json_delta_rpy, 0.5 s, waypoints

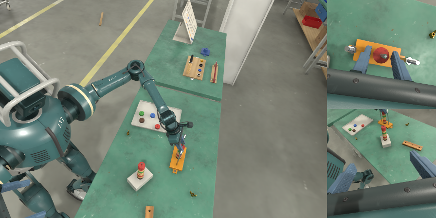R 303 -199 354, 29 81 -50, 95 -31 4, 110. L 558 396 121, 48 14 -87, 28 -96 0, 41. Base. Camera 683 -264 1045, -26 64 -72, 86 50 14

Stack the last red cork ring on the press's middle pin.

{"left": {"position": {"x": -53.8, "y": -4.7, "z": -1.9}, "rotation": {"roll": 0.0, "pitch": 0.0, "yaw": 2.1}}}
